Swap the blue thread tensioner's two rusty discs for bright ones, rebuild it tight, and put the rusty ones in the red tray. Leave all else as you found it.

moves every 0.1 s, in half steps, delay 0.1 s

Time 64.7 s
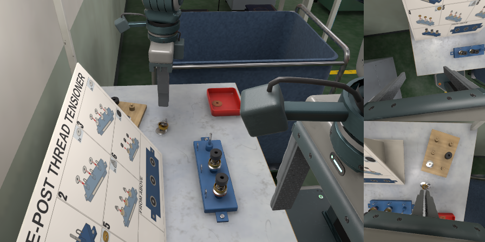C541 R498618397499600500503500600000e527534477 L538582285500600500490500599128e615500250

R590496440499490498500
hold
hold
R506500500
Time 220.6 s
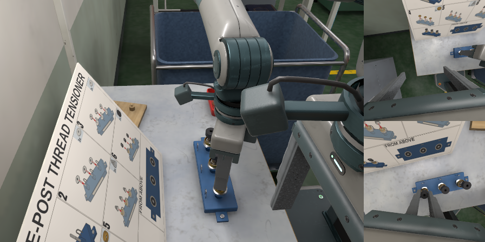C541 R527624344500600500538500593024e527546429 L538582285500600500490500599128e615500250

R501498504500650500500e504480490
R501498504500650500500
R501498504500650500500
R501498504500652500500
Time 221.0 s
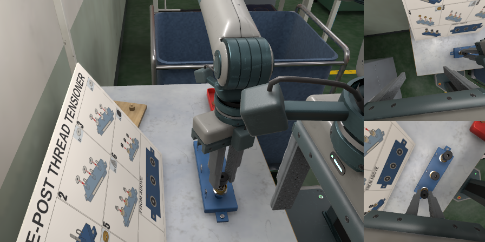C541 R527624344500600500594500535024e527542429 L538582285500600500490500599128e615500250

R501498504500652500500
R501498504500652500500
R501498504500652500500
R501498504500652500500
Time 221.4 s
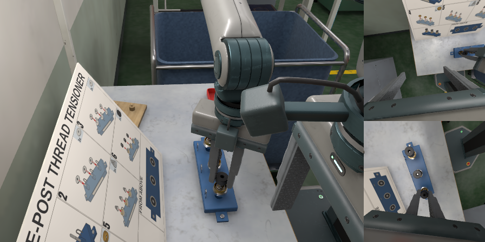C541 R527624344499600500589500454024e528539428 L538582285500600500490500599128e615499250

R501498504499652498500e508474488
R503498503499652498500
R503498503500650500500
R503498503500650500500
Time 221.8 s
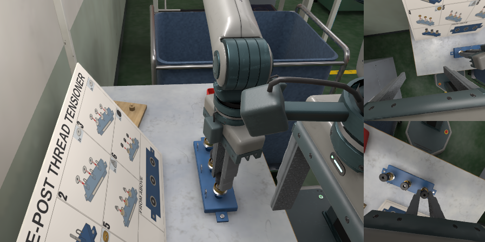C541 R527624344500600500525500403024e529535427 L538582285500600500490500599128e615500250

R503498503500650500500
R503498503500652500500
R501498504500644500500
R501498504500606500500
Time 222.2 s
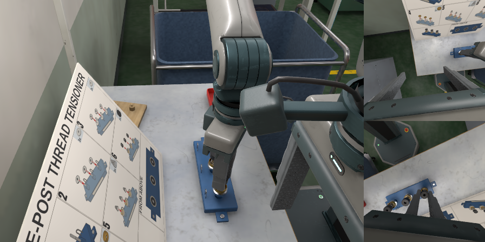C541 R527624344500600500445500416024e531530426 L538582285500600500490500599128e615500250

R501498504500560500500
hold
hold
hold
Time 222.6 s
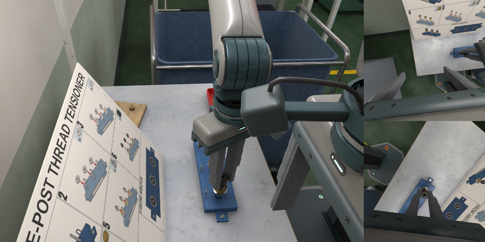C541 R527624344500600500414500449024e532527425 L538582285500600500490500599128e615500250

hold
R503498503500454500510
R503498503500408500500
R503498501500370500500
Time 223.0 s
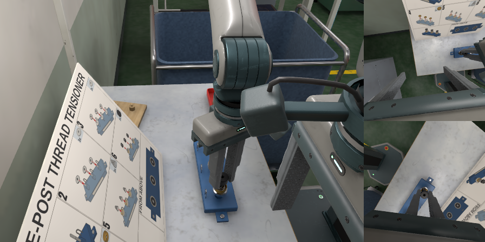C541 R527624344500600500416500446034e531528425 L538582285500600500490500599128e615500250

R501498502500356500500
R501498502500350500500
R501498502500348500500
R501498502498348501500
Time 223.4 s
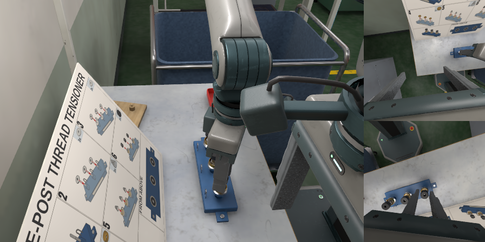C541 R527624344501600500474500403034e530533426 L538582285500600500490500599128e615500250

R501498502498348501500
R503498501498350501500
R503498503500350500500
R503498501500350500500e497518499
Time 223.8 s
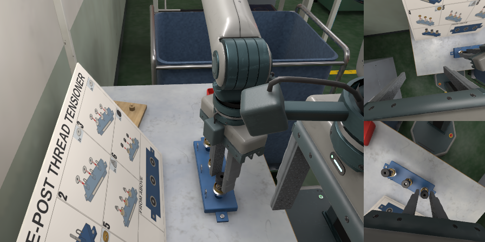C541 R527624344500600500554500416034e528538427 L538582285500600500490500599128e615500250

R501498502500348500500
R501498502498348501500
R503498501498348501500
R501498504500348500500
